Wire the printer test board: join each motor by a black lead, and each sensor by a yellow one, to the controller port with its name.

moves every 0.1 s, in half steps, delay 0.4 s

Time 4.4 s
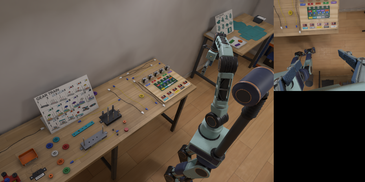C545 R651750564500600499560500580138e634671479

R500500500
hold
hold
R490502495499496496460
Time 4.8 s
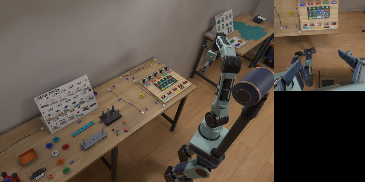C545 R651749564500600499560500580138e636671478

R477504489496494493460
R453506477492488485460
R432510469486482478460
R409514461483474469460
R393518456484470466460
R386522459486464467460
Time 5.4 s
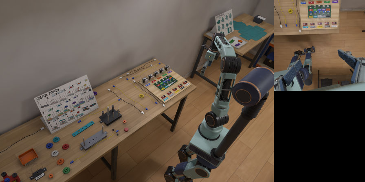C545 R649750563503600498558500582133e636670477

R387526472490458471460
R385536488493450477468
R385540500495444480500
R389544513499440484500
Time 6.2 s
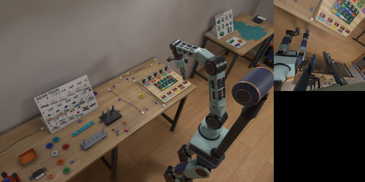C545 R605760553545589497507500600033e616675480

R419550556509434492500
R423550558510432494500
R424552559510430494500
R428550564509432498500
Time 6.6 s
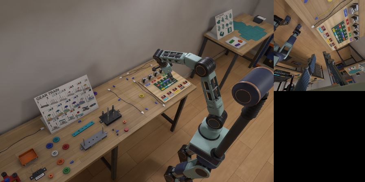C545 R581772561550583526453501588033e601683483

R431552567506430500500
R438550571503430503500
R442550576500430503500
R445548576500430503500
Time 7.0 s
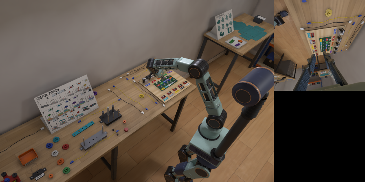C545 R564783574536578552417501555033e596686485

R446548575500430503500
R446550575497430503500
R447550576497432503500
R453546574500438503500
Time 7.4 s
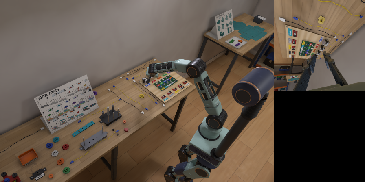C545 R550794589506577563400501507033e596690493

R459546568500444503500
R470546556501456504500
R480548544501472504500
R489546526503484503500
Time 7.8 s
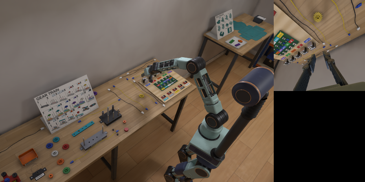C545 R538806603475579556409501458033e606702515

R496542517501494501500
R500526508
R500516506
R500508503
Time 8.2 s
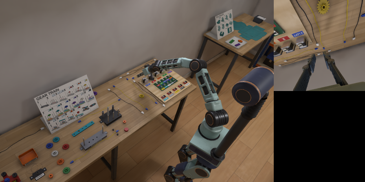C545 R531816613461579547424500436033e615716529

hold
hold
hold
hold
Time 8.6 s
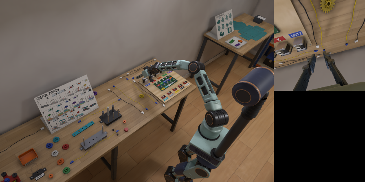C545 R530822615459579546425500433033e615722532

R498510504501502501500
R494522511503506503500
R488540519504510504500
R483552526508514506500
R480560529509514508500
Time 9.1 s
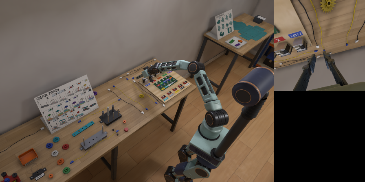C545 R530823615459579546425500434033e615722532

R479558527509514508500
R484552525507512505500
R485542519505508503500
R491532514
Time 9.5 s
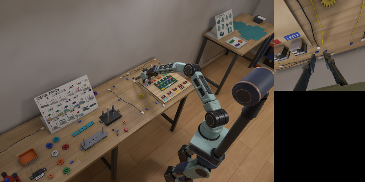C545 R528832619460575553420500439033e603729530

R493524507
R497516505
R497510503
hold
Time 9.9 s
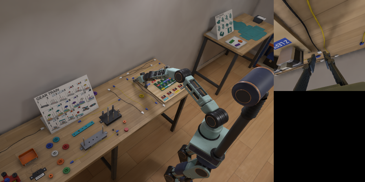C545 R524841624461571558417499445033e594738527

hold
R499510501500500500468
hold
hold
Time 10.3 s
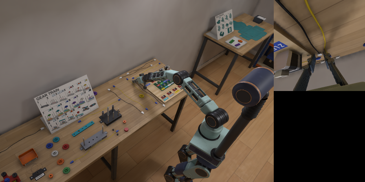C545 R523844625461571559416500445033e593742527

hold
hold
hold
hold
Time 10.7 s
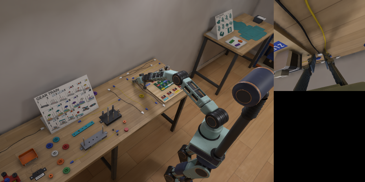C545 R524844625462570560416501446027e592742527

hold
R500502497
R503494497500500500500
R506484498500502500500
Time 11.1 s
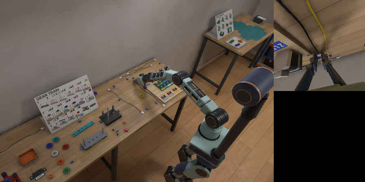C545 R524844625461570560416500445016e592742527

R507476493499502499500
R514470485496504498500
R521464479493506495500
R524454470492508494500
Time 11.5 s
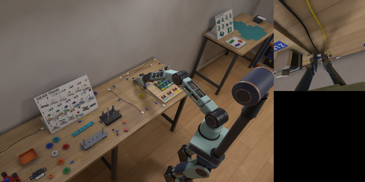C545 R524843625461570560416500446016e591740526

R530448465489512494500
R537438454486514494500
R543430449485516492500
R549424440481520490500
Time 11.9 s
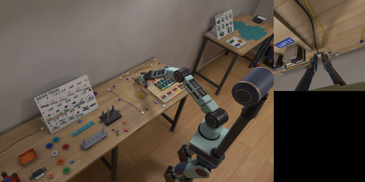C545 R527836622465573559414500449016e592733525

R555422435478522490500
R561416430475524490500
R564416427475526490500e545428463
R564416427472526490500e543434461
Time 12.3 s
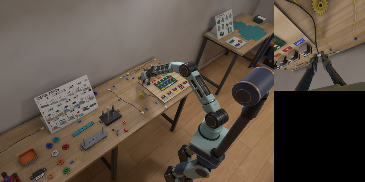C545 R537821610477581554408500461016e600711519

R562416426472526493500e545442463
R564416427471528494500
R562414426472528496500
R559412428470528497500
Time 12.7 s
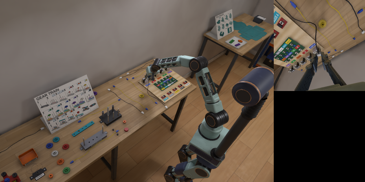C545 R548805597489589545403500477016e607699513

R558408433472530498500
R553404436473532500500
R547404439472532501500
R540406437471534504500
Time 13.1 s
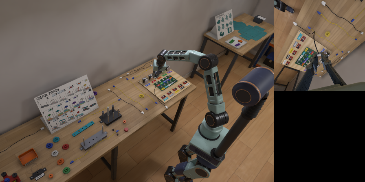C545 R562786581499596528400500497016e617686504

R535410437473534506500
R525416432471536507500
R517424434468536509500
R509432435468534512500
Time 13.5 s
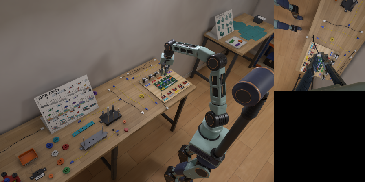C545 R572766567501600509402500520016e625679495

R503440441469530514500
R500450443471528515500
R496462447472524517500
R494474452476520516500
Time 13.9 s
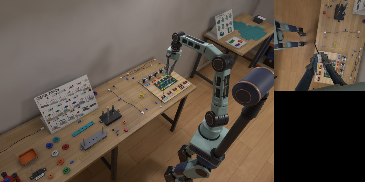C545 R577749553494599489411499545016e630675488

R493484456481516514500
R493490466482512513500
R493494474484510512500
R495496486490506509500
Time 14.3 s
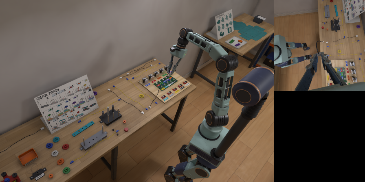C545 R576739541478594472422500562016e634672483

R498498491494502505500
R499498496497500503500
hold
hold
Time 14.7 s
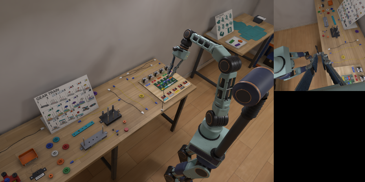C545 R575737534467587464428501569016e636671479

hold
hold
hold
hold
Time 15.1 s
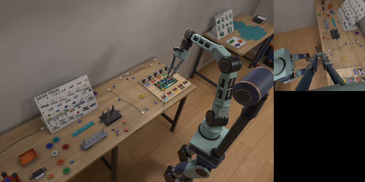C545 R575737533465586463428500569016e636671479

B501500499
B508499495
B521497487
B536495479
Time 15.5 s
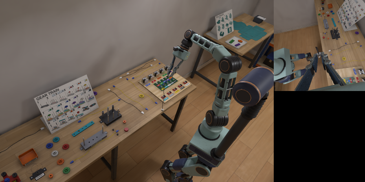C545 R575737533465586463428500569016e636671479

B547493471
B555492466
B560491463
B561491463
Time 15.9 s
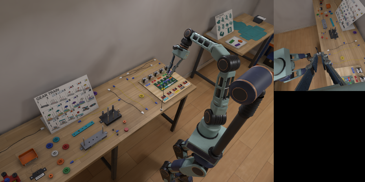C545 R572736541463586465430500572016e632671485

B557491465
B551492468
B542493473
B530496481
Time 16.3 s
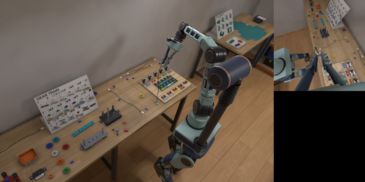C545 R565737564460586468437500578016e621671499

B516498490
hold
hold
hold
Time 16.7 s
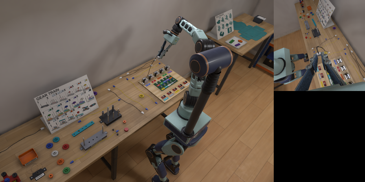C545 R561737586458586471444501583016e610671518

hold
hold
hold
hold
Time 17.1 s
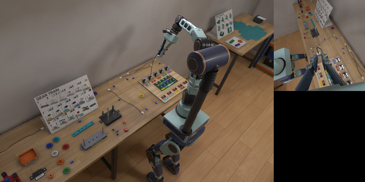C545 R561737588457586472445500584016e609671522

hold
hold
hold
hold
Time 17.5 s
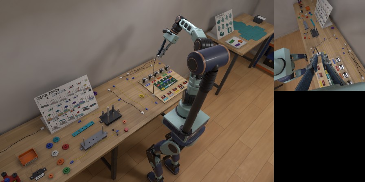C545 R561737588457586472445500584016e609671522

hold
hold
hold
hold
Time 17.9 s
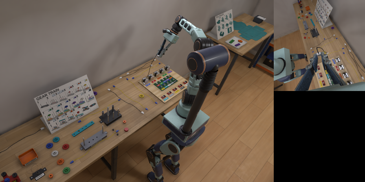C545 R561737588457586472445500584016e609671522

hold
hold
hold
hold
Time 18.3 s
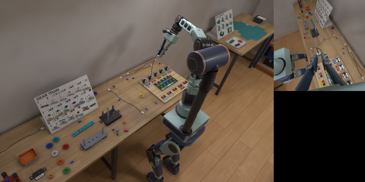C545 R561737588457586472445500584016e609671522

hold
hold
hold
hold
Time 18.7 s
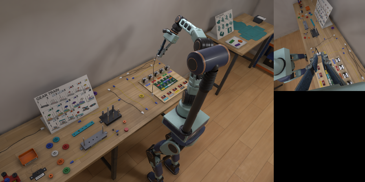C545 R561737588457586472445500584016e609671522

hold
R500496500500502500500
R500494500
R504496504499502501500
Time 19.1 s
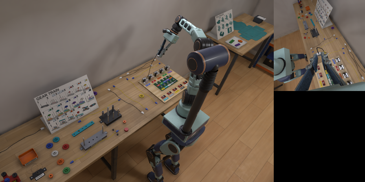C545 R561737588457586472445500584016e609671522

R508500509498502504500
R515508516497502505500
R521514521
R526524523498502504500
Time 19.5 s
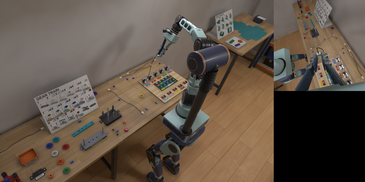C545 R561736588457586472446500584016e609671521

R530534522497506505500
R534546523495510507500
R534558526495514507500
R538572528497518508500
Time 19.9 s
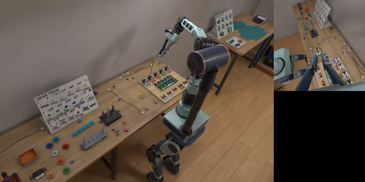C545 R565739592454584471447500585016e610672525

R539582529497522508500
R539588532498530507500
R536590535498538507500
R532590536498546507500
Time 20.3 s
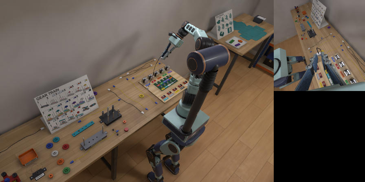C545 R573752597446580473456500590016e614674531

R527590540500552506500
R526586547501558504500
R527582554501560504500
R526576560501562504500
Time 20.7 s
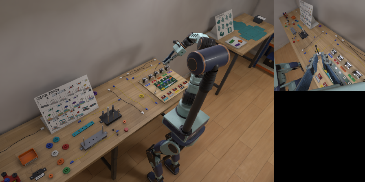C545 R581771604436575488482501598016e619677535

R526572565503562503500
R526568565501558501500
R525564564501552501500
R521560559501546501500
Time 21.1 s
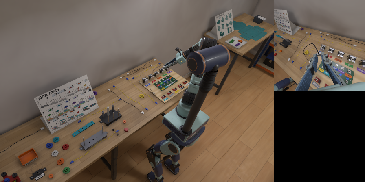C545 R586787614433573513519501598016e622679538

R518560553503540500500
R519556545503532500500
R517552541503524500500
R512544535501516501500
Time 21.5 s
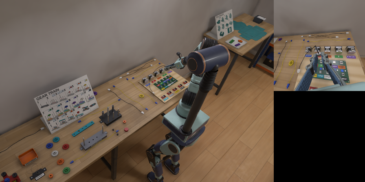C545 R593804628444572541560501580016e627684545

R510538526500510500500
R509532519
R506528513
R506522510
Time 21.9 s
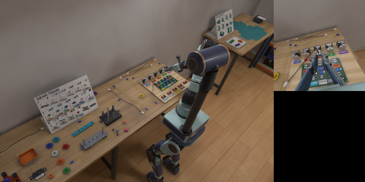C545 R596815636452571551573500568016e631690551

R505516509
R502510506
R500506503
hold
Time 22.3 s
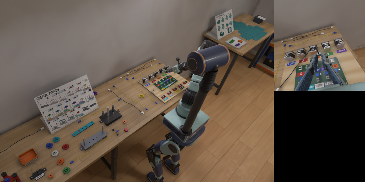C545 R598822639454572552575500566016e634696557

hold
hold
hold
hold
